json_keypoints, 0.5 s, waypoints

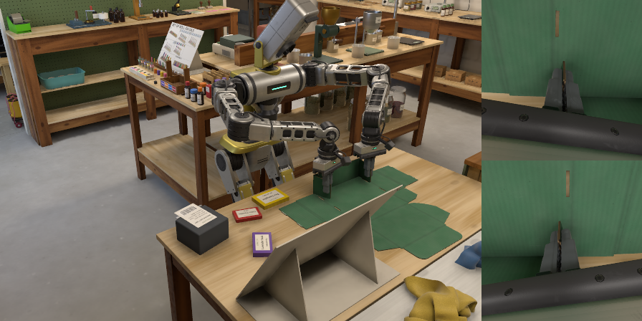R 505 -94 46, 8 0 -100, 19 -98 2, 2. L 509 112 45, 8 0 -100, -21 -98 -2, 2. Base. Camera 1436 -1091 842, -74 50 -46, 57 82 -1
{"right": {"points": [494.9, -93.8, 165.4, 502.7, -83.2, 45.6, 507.0, -105.1, 46.1]}, "left": {"points": [499.2, 112.0, 164.4, 506.8, 101.1, 44.6, 511.4, 122.9, 45.0]}, "base": [0.0, 0.0, 0.000]}

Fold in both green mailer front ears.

{"right": {"points": [476.4, -113.1, 189.3, 504.5, -88.5, 72.6, 498.7, -138.5, 71.5]}, "left": {"points": [480.4, 130.5, 189.0, 507.8, 104.6, 72.3, 503.6, 154.7, 71.0]}}
